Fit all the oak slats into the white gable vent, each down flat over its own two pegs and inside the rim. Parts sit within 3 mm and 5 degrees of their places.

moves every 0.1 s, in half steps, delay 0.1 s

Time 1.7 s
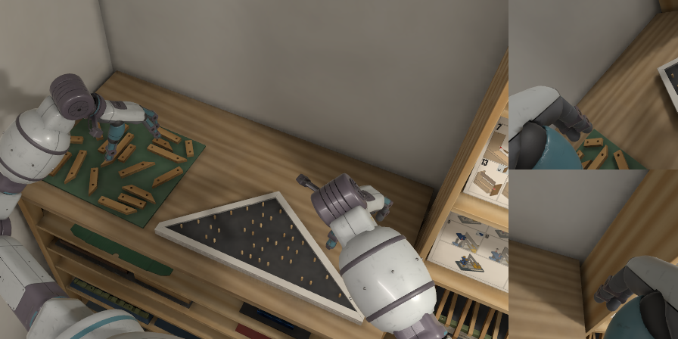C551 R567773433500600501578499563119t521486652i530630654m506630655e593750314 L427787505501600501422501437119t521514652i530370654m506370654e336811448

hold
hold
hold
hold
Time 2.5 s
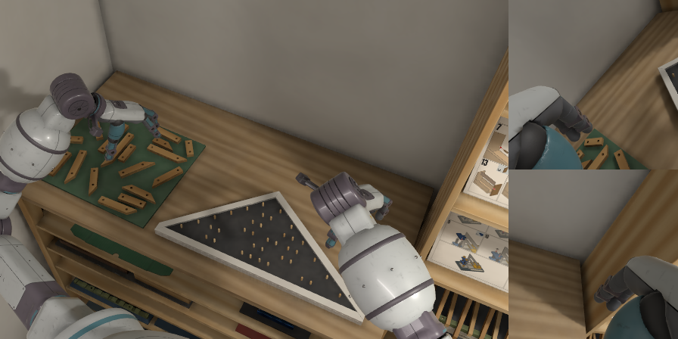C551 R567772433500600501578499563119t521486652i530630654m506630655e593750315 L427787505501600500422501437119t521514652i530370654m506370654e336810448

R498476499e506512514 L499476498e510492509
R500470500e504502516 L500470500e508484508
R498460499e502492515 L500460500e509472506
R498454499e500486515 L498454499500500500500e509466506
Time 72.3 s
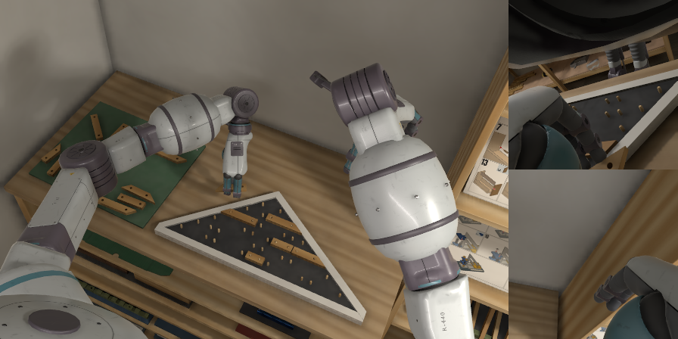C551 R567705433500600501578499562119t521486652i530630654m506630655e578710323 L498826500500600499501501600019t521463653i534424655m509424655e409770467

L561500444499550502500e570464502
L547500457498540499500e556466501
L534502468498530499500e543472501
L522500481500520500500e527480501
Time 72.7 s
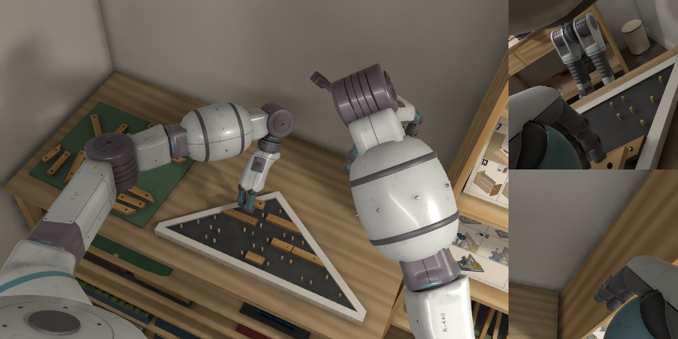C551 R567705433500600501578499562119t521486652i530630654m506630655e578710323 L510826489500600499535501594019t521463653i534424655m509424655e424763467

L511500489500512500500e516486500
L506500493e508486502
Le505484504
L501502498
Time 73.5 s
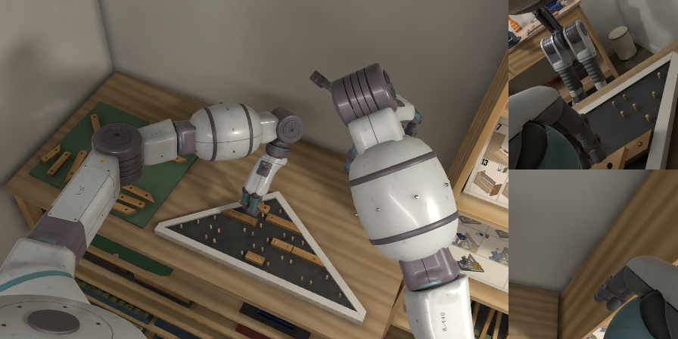C551 R567705433500600501578499562119t521486652i530630654m506630655e578710323 L512826486500600500543501590019t521463653i534424655m509424655e428757468

hold
hold
hold
L497504503501502498500
L496506507499504498500
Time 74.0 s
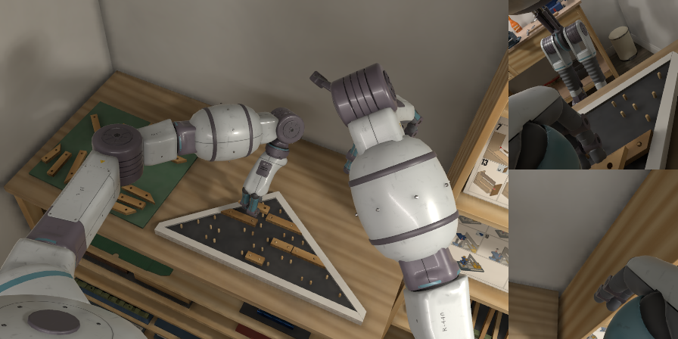C551 R567705433500600501578499562119t521486652i530630654m506630655e578710323 L512826486500600500543500590019t521463653i534424655m509424655e428757468

L494512509499504496500
L496516507499504496500
L496522505
L499524502
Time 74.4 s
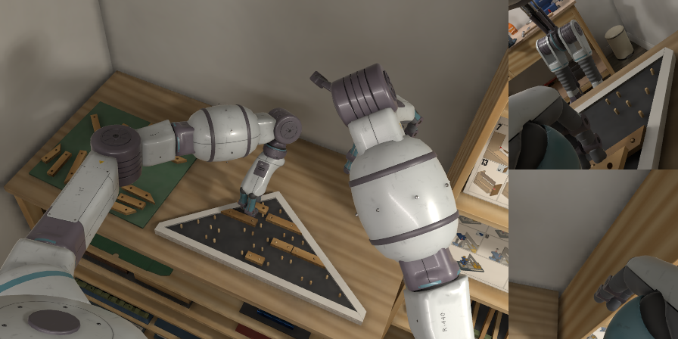C551 R567705433500600501578499562119t521486652i530630654m506630655e578710323 L512829488502600499545500589019t522463653i534424655m509424655e427758468

L500520500
L501514498
L500512500
L500512500
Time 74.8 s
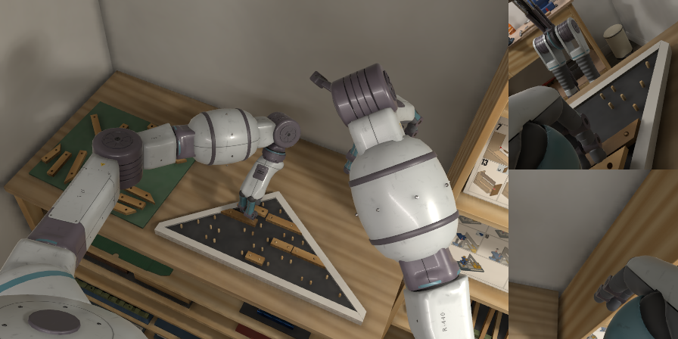C551 R567705433500600501578499562119t521486652i530630654m506630655e578710323 L512833488503600499545500589018t521463653i534424655m509424655e428760467

L500508500
L500506500
hold
hold
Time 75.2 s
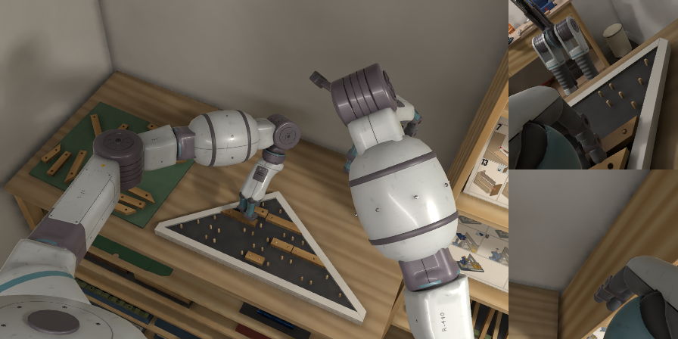C551 R567705433500600501578499562119t521486652i530630654m506630655e578710323 L511834488503600499545500589018t522463653i534424655m509424655e428760467

hold
Lt500498500i500501500m500501500
L500500500t500499500i500499500m500499500
Lt500501500
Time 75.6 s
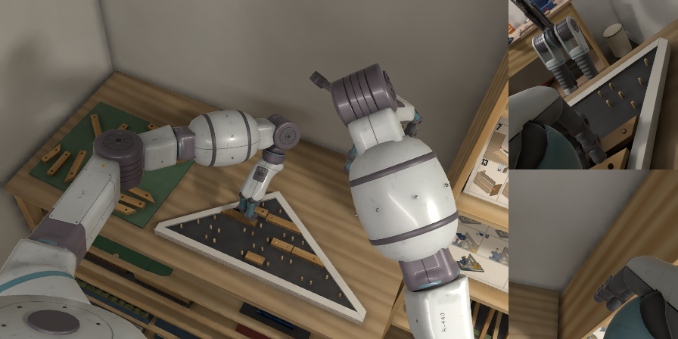C551 R567705433500600501578499562119t521486652i530630654m506630655e578710323 L511835488503600499545500589019t522464654i534425655m509424655e428761467

L500496500
L501488498t500501500i500498500m500498500
L501480498i500498500m500498500
L500476500t500502500i500497500m500497500
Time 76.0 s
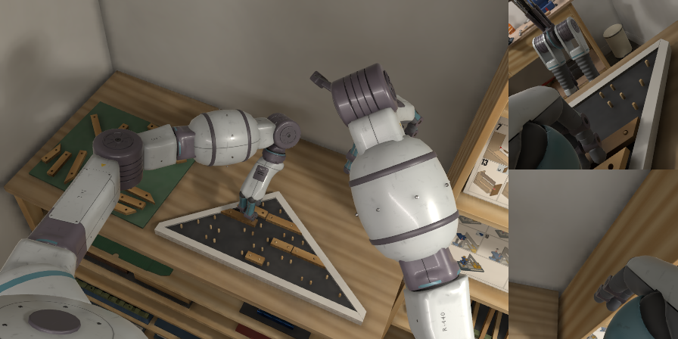C551 R567705433500600501578499562119t521486652i530630654m506630655e578710323 L512832488503600499545500589022t522465654i534423655m509422654e428760468

L498478501500498500500t500501500i500496500m500497500
L491478502500492500500t500499500i500497500
L482476505500484500500i500499500e469486508
L466480511500470500500e447486512
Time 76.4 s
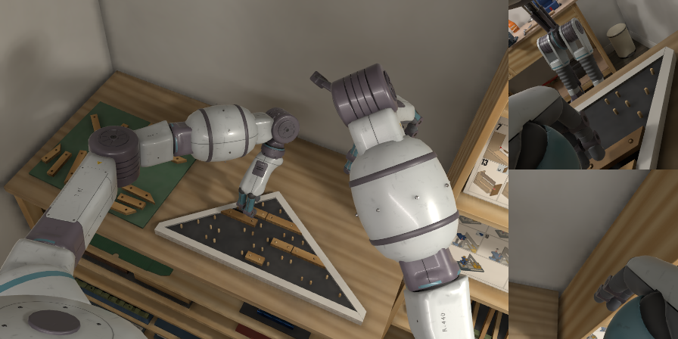C551 R567705433500600501578499562119t521486652i530630654m506630655e578710323 L510828488503600499542500591026t521466654i534419655m509419654e426759468

L453486514500458500500e425492510
L438494516500446500500e404496509
L433492519498440499500e389492505
L428496520498436499500
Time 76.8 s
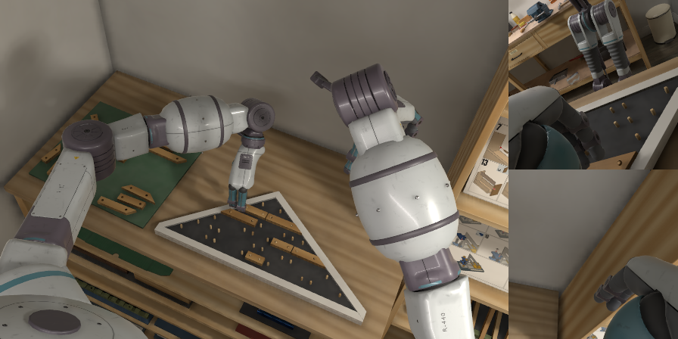C551 R567705433500600501578499562119t521486652i530630654m506630655e578710323 L500825491502600501510499600025t522465654i534419655m509419654e411756470

L428500520498436499500
L430498520501436498500
L430498520501436498500
L428498520499436498500
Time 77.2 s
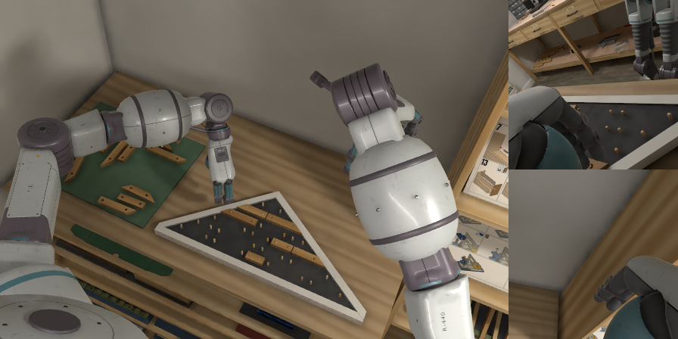C551 R567705433500600501578499562119t521486652i530630654m506630655e578710323 L485825496501600502464499593025t522465654i534419655m509419654e386754469

L428500520499436498500e390464476
L428500520500436500500
L428500520500436500500
L428500520501436498500
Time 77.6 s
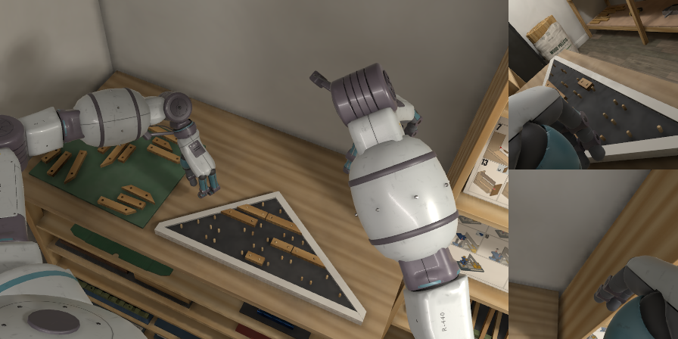C551 R567705433500600501578499562119t521486652i530630654m506630655e578710323 L468824500500600502422499562025t522465654i534419655m509419655e358745462

L428500520501436498500
L428500520501438498500
L430500520501438498500
L430500520501436498500
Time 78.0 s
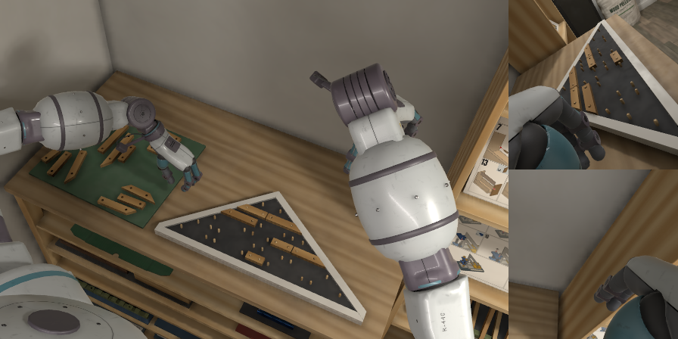C551 R567705433500600501578499562119t521486652i530630654m506630655e578710323 L455824504500600501403500526025t522465654i534419655m509419655e344738455

L430500520501436498500
L428500520502436501500
L428500520502438501500
L433500519501440498500e459458462
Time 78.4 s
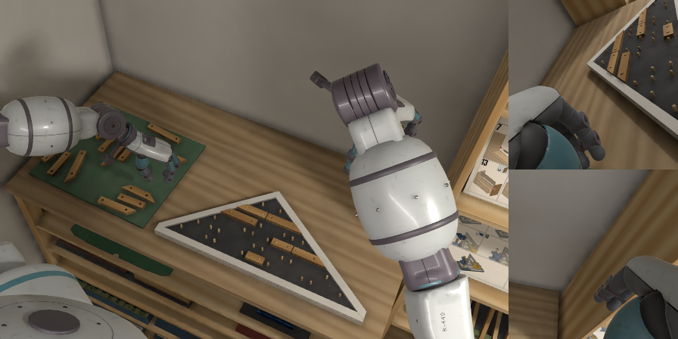C551 R567705433500600501578499562119t521486652i530630654m506630655e578710323 L440824508499600501402500479025t522465654i534419655m509419655e330728446

L437500518501442498500e466462466
L439500519502444501500e471468469
L439500517502444501500e471476469
L438502516500444500500e474484472
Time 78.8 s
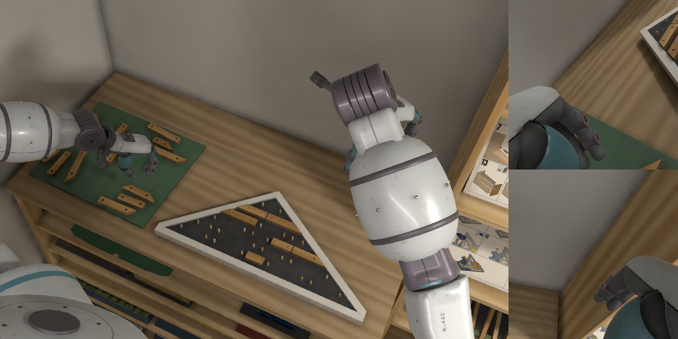C551 R567705433500600501578499562119t521486652i530630654m506630655e578710323 L426825512500600501420500440025t522465654i534419655m509419655e323720438

L436502520500442500500e478490475
L432504521502438501500
L432506521502436501500
L432506521501436502500
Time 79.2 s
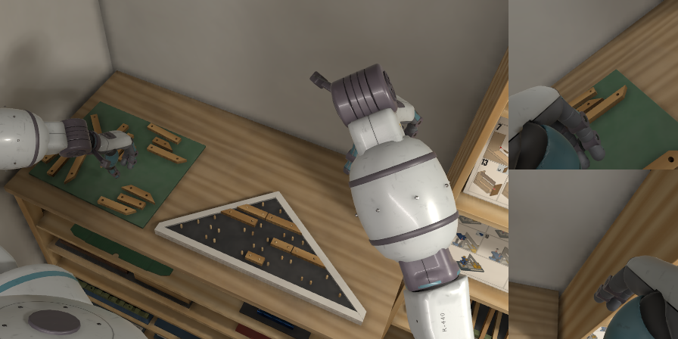C551 R567705433500600501578499562119t521486652i530630654m506630655e579710323 L412825515500600500453500412025t522465654i534419655m509419655e318717433

L432508521501436502500
L430508520501436502500
L430508520500436500500
L430508520500436500500
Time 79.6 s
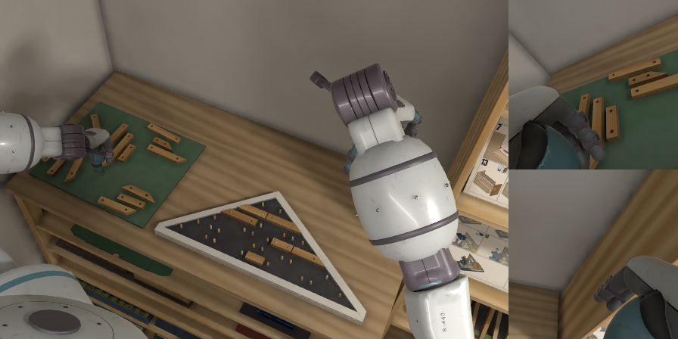C551 R567705433500600501578499562119t521486652i530630654m506630655e579710323 L396827520501600500503500400025t522465654i534419655m509419655e316717430

L430508520501436502500e504516507
L430510520501436504500
L432508521499436502500
L431508518499436502500
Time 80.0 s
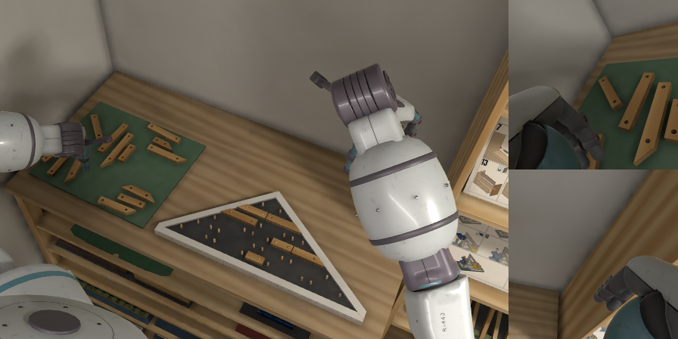C551 R567705433500600501578499562119t521486652i530630654m506630655e579710323 L381828525501600501548500412025t522465654i534419655m509419655e317720432

L431506518499436502500
L435506518499440504500
L444504516499446504500
L453504514499456502500
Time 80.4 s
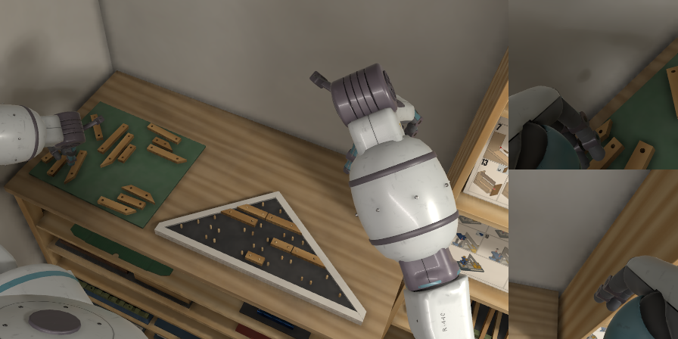C551 R567705433500600501578499562119t521486652i530630654m506630655e579710323 L368829528500600501578500437025t522465654i534419655m509419655e319722434

L464502511499466502500
L476502506498476501500
L487500503498484501500
L491500502499492502500
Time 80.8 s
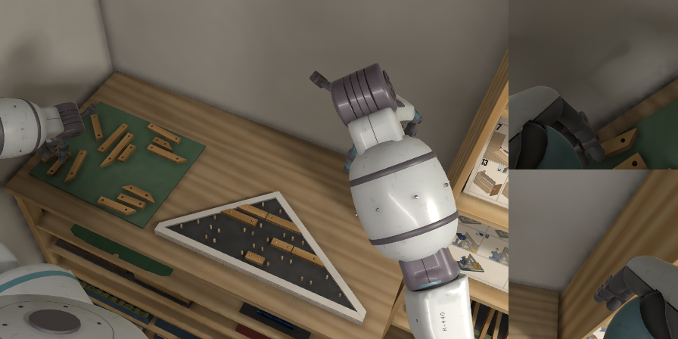C551 R567705433500600501578499562119t521486652i530630654m506630655e579710323 L361830530500600500591500458025t522465654i534419655m509419655e321724437

L496500501500496500500
L496502499500498500500
L498500499
L500500500
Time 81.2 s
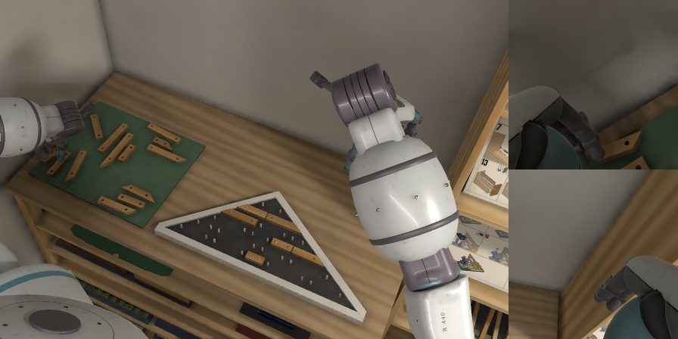C551 R567705433500600501578499562119t521486652i530630654m506630655e579710323 L360830530500600501591500460025t522465654i534419655m509419655e321724437

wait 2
L501504502
L505510505
L506516508
L504522507
